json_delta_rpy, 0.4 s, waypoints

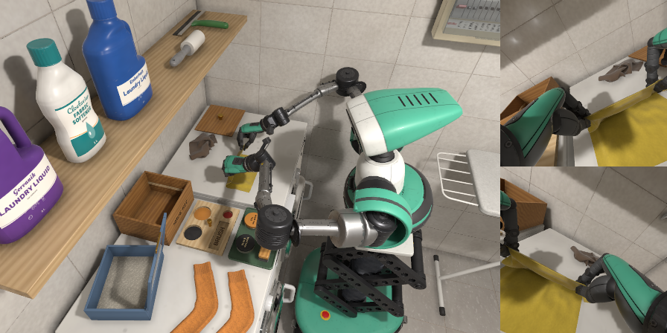R 587 -195 76, 25 21 -95, 97 -1 26, 0, tips 16 39 125, 24 48 125, 8 48 126, -10 43 56, -22 41 51. L 583 -31 80, 25 -21 -94, -97 -1 -26, 0, tips 14 -40 125, 23 -49 125, 5 -49 126, -10 -43 56, -22 -42 51. Base. Camera 243 861 1043, 20 -69 -70, -96 -28 0

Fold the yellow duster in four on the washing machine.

{"right": {"position": {"x": -52.8, "y": 0.0, "z": -30.7}, "rotation": {"roll": -0.1, "pitch": -15.7, "yaw": 0.5}, "thumb": {"thumb_x": 1.1, "thumb_y": 18.6, "thumb_z": -6.9}, "index": {"index_x": -2.1, "index_y": -6.3, "index_z": -2.6}, "middle": {"middle_x": -2.5, "middle_y": -8.3, "middle_z": -4.4}, "ring": {"ring_x": -0.3, "ring_y": -0.5, "ring_z": 0.2}, "little": {"little_x": 0.6, "little_y": -0.7, "little_z": 0.1}}, "left": {"position": {"x": -57.3, "y": -1.0, "z": -29.7}, "rotation": {"roll": -0.2, "pitch": -15.9, "yaw": 0.0}, "thumb": {"thumb_x": 2.6, "thumb_y": -17.3, "thumb_z": -6.1}, "index": {"index_x": -2.2, "index_y": 7.8, "index_z": -2.9}, "middle": {"middle_x": 0.3, "middle_y": 8.6, "middle_z": -4.6}, "ring": {"ring_x": -0.2, "ring_y": 0.4, "ring_z": 0.0}, "little": {"little_x": 0.5, "little_y": 0.3, "little_z": -0.1}}}
